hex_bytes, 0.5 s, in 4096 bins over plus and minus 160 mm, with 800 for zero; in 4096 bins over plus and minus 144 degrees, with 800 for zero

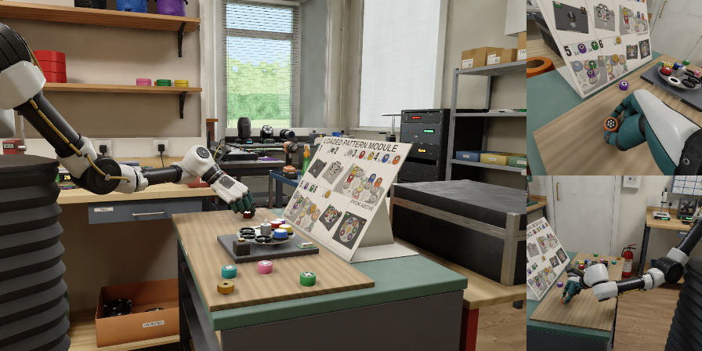R -49 283 1179, 34 87 36, 72 0 -69, 15, tips 15 25 124, 15 67 126, 6 43 74, -10 40 66, -22 39 59. Base. Camera 317, 0 14 99, 100 -1 0

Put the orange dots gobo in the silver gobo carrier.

800800800800800800FF68068587E780D7B37E18027FE7C48017FF7C080F8047CF800800800
